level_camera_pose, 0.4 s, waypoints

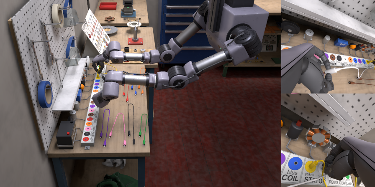R -270 944 1651, -6 99 11, -93 -9 35, 0, tips 15 40 124, 21 48 124, 5 59 125, -12 43 56, -28 40 51. L -189 882 1281, 22 49 84, 86 -50 7, 2, tips 15 -33 109, 22 -54 109, 5 -45 63, -12 -43 56, -28 -40 51. Base. Camera 1000, 0 56 83, 100 0 0
R433736663494599511407491535000t500500500i500500500m500500500r500500500l500500500 L453720570522549584586450507002t500500500i500500500m500500500r500500500l500500500 B500500500

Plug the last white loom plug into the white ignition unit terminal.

R432735663495599510407492535016t500490500i501516501m500506500r500497510l501498506 L453721570522549584586450507000t502493496i500505497
